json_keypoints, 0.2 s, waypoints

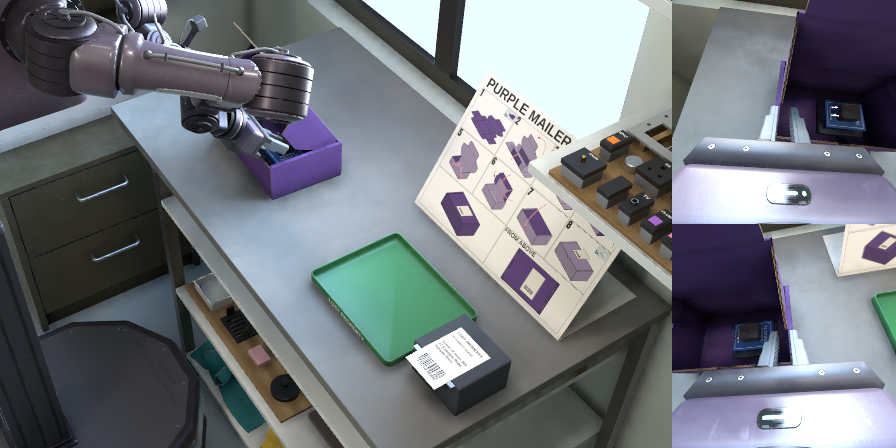R 473 -103 126, 73 -2 -68, -5 -100 -3, 16. L 482 117 126, 73 -3 -68, -2 -100 3, 16. Base. Camera -205 -1352 1282, 39 60 -69, 84 -54 1
{"right": {"points": [385.3, -100.5, 207.2, 474.3, -85.0, 126.2, 472.4, -121.0, 125.3]}, "left": {"points": [393.8, 120.5, 207.0, 481.7, 98.9, 126.1, 482.2, 134.9, 125.2]}, "base": [0.0, 0.0, 0.000]}

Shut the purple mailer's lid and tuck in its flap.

{"right": {"points": [365.3, -100.4, 230.6, 451.7, -85.0, 146.8, 449.8, -120.9, 145.9]}, "left": {"points": [374.0, 120.7, 230.1, 459.6, 99.7, 146.6, 460.1, 135.7, 145.9]}, "base": [-0.1, -0.1, 0.000]}
